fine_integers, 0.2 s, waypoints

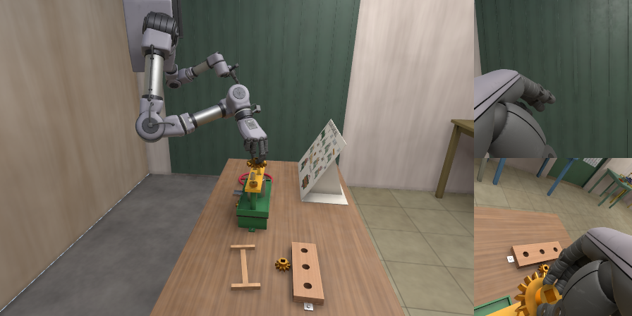R 337 -448 1073, 0 0 -100, 34 -94 0, 19, tips 15 29 124, 22 64 125, 5 63 125, -12 42 56, -28 39 51. L 449 497 1251, 60 47 -65, 13 -86 -50, 96, tips 15 12 123, 26 -105 124, 5 -106 125, -16 -106 122, -40 -102 103. Base. Camera 90 -1339 1429, 18 92 -36, 98 -20 0
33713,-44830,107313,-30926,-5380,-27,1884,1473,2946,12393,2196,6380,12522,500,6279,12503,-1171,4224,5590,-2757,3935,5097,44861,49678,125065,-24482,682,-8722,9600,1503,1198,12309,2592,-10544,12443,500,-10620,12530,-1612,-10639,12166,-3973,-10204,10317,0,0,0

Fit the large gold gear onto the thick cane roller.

33662,-44899,107399,-30934,-5382,-16,435,1896,6108,11030,2099,4662,11899,500,4628,11735,-1148,4144,5638,-2724,3902,5174,44816,49614,125025,-24496,682,-8712,9600,1500,1194,12310,2592,-10540,12445,500,-10616,12531,-1612,-10641,12165,-3972,-10202,10319,1483,4197,1
